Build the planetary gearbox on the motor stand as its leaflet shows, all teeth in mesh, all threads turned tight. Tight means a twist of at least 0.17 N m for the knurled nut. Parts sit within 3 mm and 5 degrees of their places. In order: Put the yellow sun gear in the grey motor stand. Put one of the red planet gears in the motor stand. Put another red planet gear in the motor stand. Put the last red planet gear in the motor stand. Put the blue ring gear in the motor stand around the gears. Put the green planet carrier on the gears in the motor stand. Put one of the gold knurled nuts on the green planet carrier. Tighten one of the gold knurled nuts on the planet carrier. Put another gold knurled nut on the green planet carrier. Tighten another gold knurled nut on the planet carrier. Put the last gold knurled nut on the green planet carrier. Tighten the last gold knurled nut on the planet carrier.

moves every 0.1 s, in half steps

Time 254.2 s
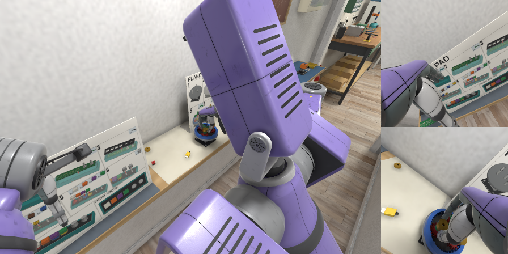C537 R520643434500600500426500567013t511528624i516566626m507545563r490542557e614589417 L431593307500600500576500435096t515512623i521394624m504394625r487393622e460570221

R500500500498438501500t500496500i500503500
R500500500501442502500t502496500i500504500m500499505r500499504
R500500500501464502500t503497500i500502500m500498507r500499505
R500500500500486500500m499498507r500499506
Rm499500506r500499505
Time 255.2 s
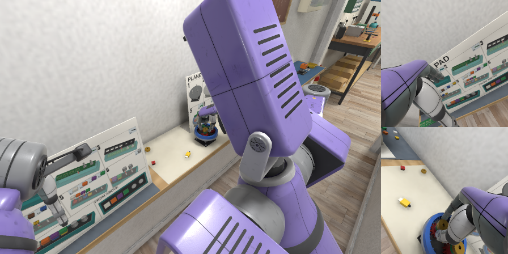C537 R520643434500600500406500533012t515528624i515565626m506543574r490540566e617590416 L431593307500600500576500435096t515512623i521394624m504394625r487393622e460570221

Rt500499500i500496500
Rt501512497i502486496m500501499r500500499
Rt502524492i504476490m500500497r500500497
Rt504533486i506468484
R501500502500504500500m500500497r500500497
R501500502500526500500t504535484i507467483m500500497r500500497
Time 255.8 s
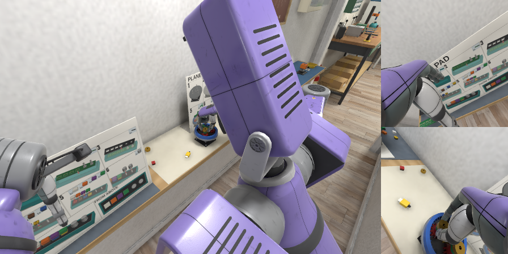C537 R520643434500600500407500536008t515530624i516562625m506544571r490540563e617590416 L431593307500600500576500435096t515512623i521394624m504394625r487393622e460570221

R504500503500550500500m500500497
R504500504500562500500m500500497r500500497
R505500506502566499500i507466482m500500497r500500497
R507500505502568499500e466484521
R506500504500562500500t509534484m500500497r500501497e461478521 Le501498502
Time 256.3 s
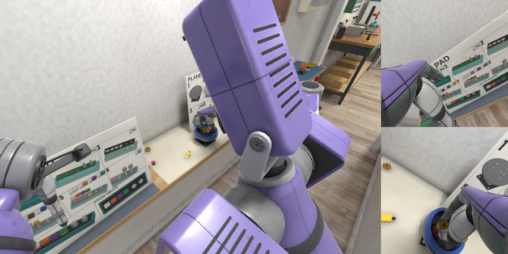C537 R520643434499600500441500581008t510531623i516562625m506544566r490540558e612588418 L431593307500600500576500435096t515512623i521394624m504394625r487393622e460570221

R506500504499540498500
R508498503501514497500
R508500503t513535484i506467483m500501498r500501499
R508500503
Rt510527490i504474488
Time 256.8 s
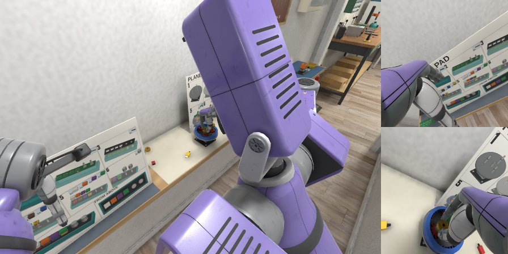C537 R520643434499600500450499586008t511530624i517562625m506545563r490542556e609586420 L431593307500600500576500435096t515512623i521394624m504394625r487393622e460570221

R507500501499498498500t503510497i501491497m500499501
R505500502499488498500t499500500i499500500m500499501r500499501
R505500502500472500500t498499500i499501500
R503500501500456500500t498498500
R502500499500446500500t499498499i500501499
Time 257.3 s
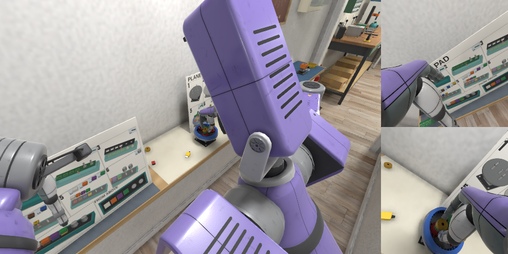C537 R521643435500600500430500572012t510528624i516566626m506544564r490541557e613588418 L431593307500600500576500435096t515512623i521394624m504394625r487393622e460570221

R499500498500438500500t501494500i501504500m500500502r500500501
R497500499500436500500t503495501i500505500r500499505
R497498499500440500500t504497501m500500506r500499506
R498498501501464502500i499501500m500500506r500499506
Rt502501500m500500506r500500504
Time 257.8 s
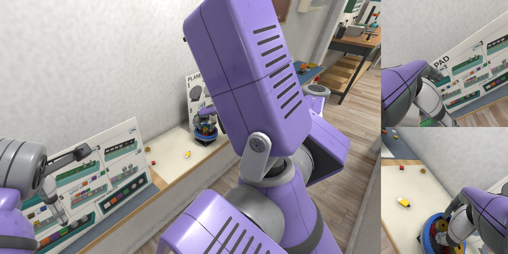C537 R520642434500600501406500533019t513523624i515571626m506543570r490540563e617590416 L431593307500600500576500435096t515512623i521394624m504394625r487393622e460570221

Rm500500505r500500503
Rt501500500m500500502
Rm500500502
hold
R501502497
R501502497499500498500
hold
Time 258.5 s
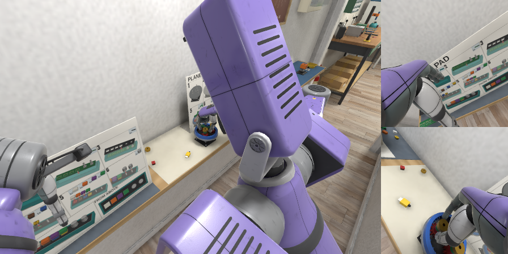C537 R520643434500600500406500534018t514524624i515570626m506543574r490540566e617590415 L431593307500600500576500435096t515512623i521394624m504394625r487393622e460570221

hold
Rt501502500i500497500
Rt501504500i500495500
Ri500495500
Rt500504500i500494500
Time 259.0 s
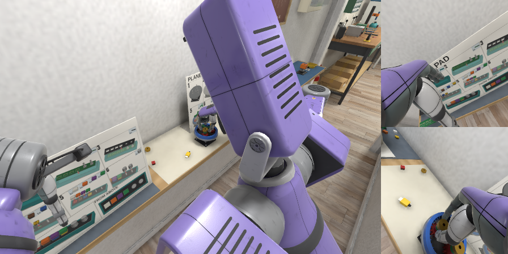C537 R520643434500600500406500534013t515527624i515566626m506543574r490540566e617590416 L431593307500600500576500435096t515512623i521394624m504394625r487393622e460570221

Rt500503500i500494500
Rt500503500i500499499
Rt500506499i501492498
Rt502520494i504478492m500500498r500500498
Rt503532487i506466485m500500497r500500497
Rt504535484i507464481m500500497
R500498500500504500500t504533486i505466484m500500497r500500497
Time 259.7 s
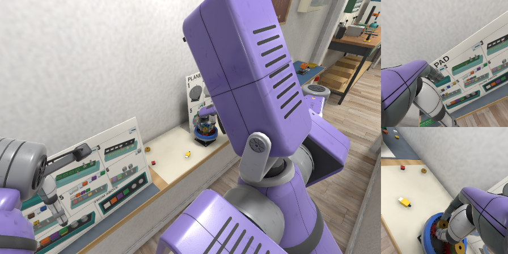C537 R520643434500600500406500534008t515530624i516563625m506543572r490540563e617590416 L431593307500600500576500435096t515512623i521394624m504394625r487393622e460570221

R502498504500526500500t504534485i506466483m500500497r500500497
R504500504500550500500t506535484i507464482m500500497
R504500503500562500500m500500497r500500497
R504500503500564500500m500500497
R506500504500566500500m500500497r500501497
